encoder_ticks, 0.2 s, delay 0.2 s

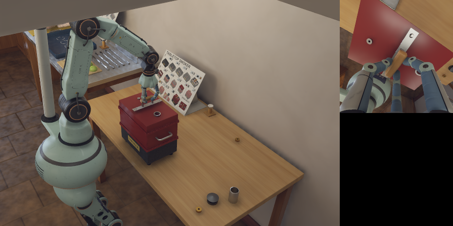R joints 7 4 122 7 50 79, 364 -22 335, 0 8 -100, -1 -100 -8, 26, tips 0 -18 150, 19 12 148, -20 12 148. Torso joints 311. Base. Camera -435 -1283 1301, 49 65 -58, 81 -59 2
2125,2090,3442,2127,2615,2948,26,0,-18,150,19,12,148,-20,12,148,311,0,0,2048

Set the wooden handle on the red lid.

2125,2098,3451,2129,2597,2945,12,0,5,139,10,-5,141,-10,-5,141,311,0,0,2048
